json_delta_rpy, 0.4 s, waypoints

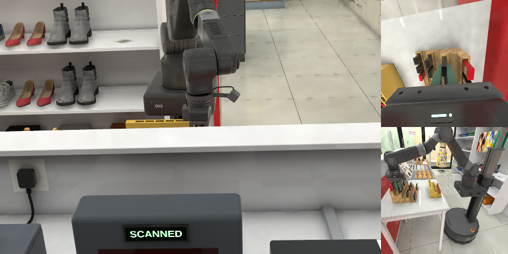R 730 133 133, 0 0 -100, 100 -2 0, 11. Base. Camera 2020 252 751, -91 -10 -40, -9 99 -5

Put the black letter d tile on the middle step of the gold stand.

{"arm": {"position": {"x": -138.6, "y": -20.1, "z": 30.7}, "rotation": {"roll": 0.0, "pitch": 0.1, "yaw": 1.0}, "grip": 0.06}}
